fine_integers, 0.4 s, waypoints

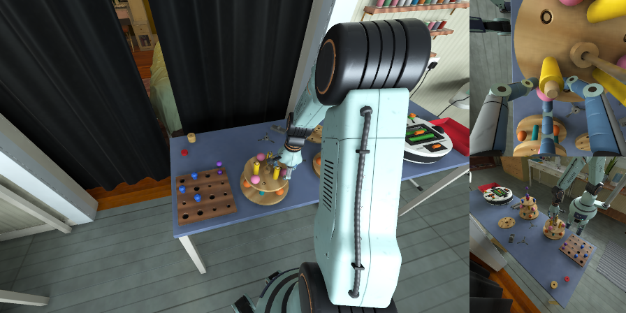R 347 -253 117, 0 0 -100, 81 -58 0, 34, tips 0 -25 147, 21 13 146, -22 13 146. Base. Camera 40 170 745, 58 -34 -74, -51 -86 0
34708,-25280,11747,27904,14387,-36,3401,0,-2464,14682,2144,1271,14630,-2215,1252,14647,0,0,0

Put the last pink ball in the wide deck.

34708,-25280,11730,27958,14430,6,4784,0,-3187,14680,2757,1633,14631,-2737,1560,14651,-22,30,0
